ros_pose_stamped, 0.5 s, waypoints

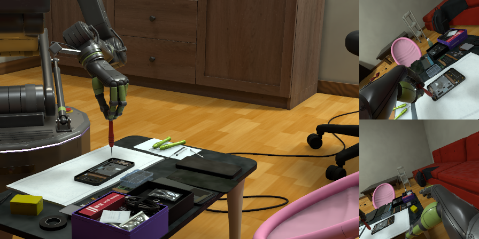R 579 -169 519, 6 86 -50, 97 6 22, 96, tips 15 -12 123, 21 106 124, 4 106 125, -13 107 122, -28 104 102. L 513 257 401, 14 3 -99, -76 -64 -13, 0, tips 14 -40 124, 24 -56 126, 6 -54 125, -11 -43 56, -22 -42 51. Camera 1878 70 796, -93 25 -28, 25 97 2
right_pose: {position: {x: 0.5794, y: -0.1692, z: 0.5190}, orientation: {x: -0.551, y: -0.668, z: -0.407, w: 0.291}}
right_gripper: {position: 0.0960}
right_thumb: {thumb_x: 0.0149, thumb_y: -0.0120, thumb_z: 0.1231}
right_index: {index_x: 0.0211, index_y: 0.1056, index_z: 0.1242}
right_middle: {middle_x: 0.0039, middle_y: 0.1063, middle_z: 0.1253}
right_ring: {ring_x: -0.0125, ring_y: 0.1067, ring_z: 0.1216}
right_little: {little_x: -0.0282, little_y: 0.1043, little_z: 0.1022}
left_pose: {position: {x: 0.5131, y: 0.2565, z: 0.4007}, orientation: {x: -0.903, y: 0.424, z: -0.058, w: 0.044}}
left_gripper: {position: 0.0003}
left_thumb: {thumb_x: 0.0138, thumb_y: -0.0401, thumb_z: 0.1241}
left_index: {index_x: 0.0238, index_y: -0.0562, index_z: 0.1256}
left_middle: {middle_x: 0.0063, middle_y: -0.0545, middle_z: 0.1248}
left_ring: {ring_x: -0.0106, ring_y: -0.0434, ring_z: 0.0559}
left_little: {little_x: -0.0221, little_y: -0.0418, little_z: 0.0511}

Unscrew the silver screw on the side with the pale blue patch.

right_pose: {position: {x: 0.5794, y: -0.1690, z: 0.5190}, orientation: {x: -0.551, y: -0.668, z: -0.407, w: 0.291}}
left_pose: {position: {x: 0.5134, y: 0.2637, z: 0.4004}, orientation: {x: -0.622, y: 0.780, z: -0.072, w: 0.008}}
left_gripper: {position: 0.0000}
left_thumb: {thumb_x: 0.0150, thumb_y: -0.0482, thumb_z: 0.1216}
left_index: {index_x: 0.0225, index_y: -0.0498, index_z: 0.1233}
left_middle: {middle_x: 0.0060, middle_y: -0.0501, middle_z: 0.1229}
left_ring: {ring_x: -0.0108, ring_y: -0.0436, ring_z: 0.0555}
left_little: {little_x: -0.0216, little_y: -0.0418, little_z: 0.0511}
